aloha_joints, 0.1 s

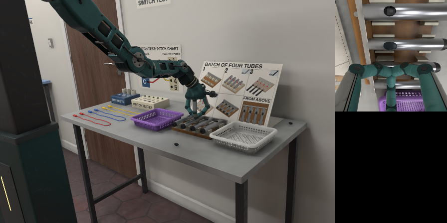R joints 10 38 43 -26 -48 -138, 617 -130 51, 1 0 -100, -76 64 -1, 0, tips 0 -7 136, 7 4 137, -7 4 137. Torso joints 769. Base. Camera -447 -710 458, 79 55 -29, 55 -83 -8
[0.171, 0.658, 0.757, -0.457, -0.831, -2.402, 0.00, 0.000, -0.007, 0.136, 0.007, 0.004, 0.137, -0.007, 0.004, 0.137, 0.769, 0.000, 0.000, 0.000]

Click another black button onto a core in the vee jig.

[0.171, 0.675, 0.691, -0.474, -0.797, -2.377, 0.00, 0.000, -0.001, 0.133, -0.002, -0.001, 0.131, 0.002, -0.001, 0.131, 0.769, 0.000, 0.000, 0.000]
